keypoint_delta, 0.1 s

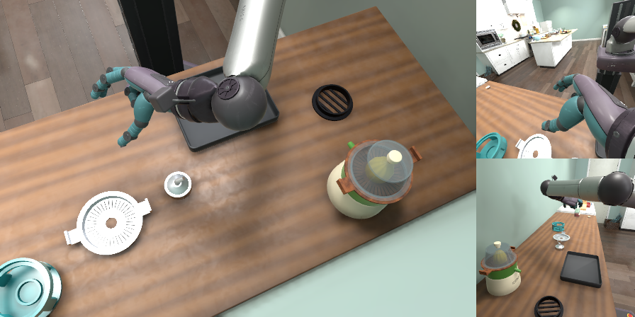R -184 541 295, -70 67 -27, -48 -16 86, 79, tips 15 -1 124, 23 91 125, 6 95 125, -10 41 66, -22 39 60. Camera 847, 4 92 38, 100 -5 0

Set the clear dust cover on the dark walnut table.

R552498511523508505515508448t500513500i501489500m500488500r500500500l500500500
